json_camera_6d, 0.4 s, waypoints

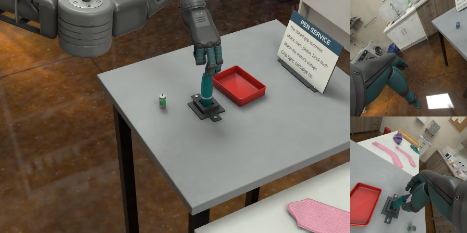R 76 -122 1331, 2 77 63, 34 59 -73, 37, tips 15 21 124, 24 73 125, 6 73 125, -10 40 66. L -325 -335 1571, 1 75 66, -71 47 -53, 96, tips 15 12 123, 21 -106 124, 4 -106 125, -13 -107 122. Camera 916, -1 -75 -66
{"right": {"position": [0.076, -0.122, 1.331], "rotation": [0.940, -0.228, 0.255, 0.342, 0.590, -0.732], "gripper": 0.037, "thumb": [0.015, 0.021, 0.124], "index": [0.024, 0.073, 0.125], "middle": [0.006, 0.073, 0.125], "ring": [-0.010, 0.040, 0.066]}, "left": {"position": [-0.325, -0.335, 1.571], "rotation": [0.703, 0.464, -0.539, -0.711, 0.467, -0.525], "gripper": 0.096, "thumb": [0.015, 0.012, 0.123], "index": [0.021, -0.106, 0.124], "middle": [0.004, -0.106, 0.125], "ring": [-0.013, -0.107, 0.122]}}

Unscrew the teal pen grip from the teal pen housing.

{"right": {"position": [0.077, -0.093, 1.357], "rotation": [0.966, 0.166, -0.197, -0.257, 0.607, -0.752], "gripper": 0.037, "thumb": [0.015, 0.021, 0.124], "index": [0.024, 0.072, 0.125], "middle": [0.007, 0.073, 0.125], "ring": [-0.010, 0.040, 0.065]}, "left": {"position": [-0.325, -0.335, 1.571], "rotation": [0.700, 0.466, -0.541, -0.714, 0.465, -0.524], "gripper": 0.096, "thumb": [0.015, 0.012, 0.123], "index": [0.021, -0.106, 0.124], "middle": [0.004, -0.106, 0.125], "ring": [-0.013, -0.107, 0.122]}}
